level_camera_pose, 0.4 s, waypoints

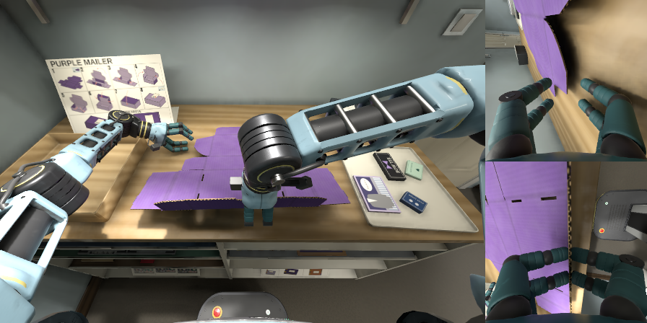R 31 370 201, 0 98 22, 0 22 -98, 0, tips 19 -2 107, 19 11 106, -19 12 106, -19 -2 106. L -220 465 518, 82 53 23, -51 85 -14, 40, tips 18 28 131, 19 -28 131, -19 -28 131, -19 28 131. Base. Head 0 49. Camera 509, 0 75 66, 100 0 0
R508592300500598522500522402000t500500500i500500500m500500500r500500500 L445616379582553523449585486040t500500500i500500500m500500500r500500500 B500500500 E500500

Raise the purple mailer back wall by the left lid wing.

R508585301500598521501521402000t500506495i500491495m500491494r500508493 L459617380582553523449585487040m500499500 E500499
